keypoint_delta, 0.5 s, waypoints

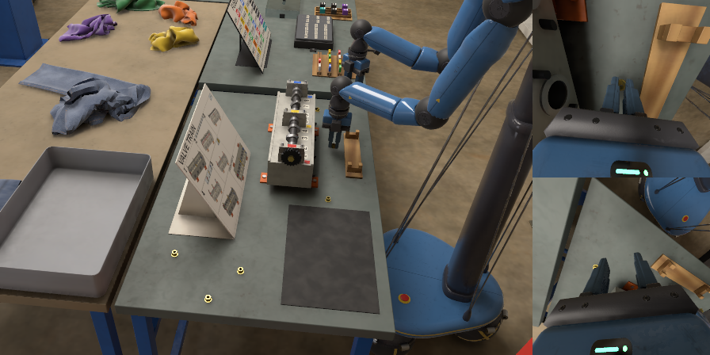R 358 930 1704, 0 100 0, 61 0 -79, 44. L 276 1029 1472, 0 100 0, 98 0 -20, 12. Base. Camera 1057, 2 63 78, 100 -4 0

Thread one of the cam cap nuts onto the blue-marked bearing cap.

R500500500 L459394569494501510503501491 B500500500
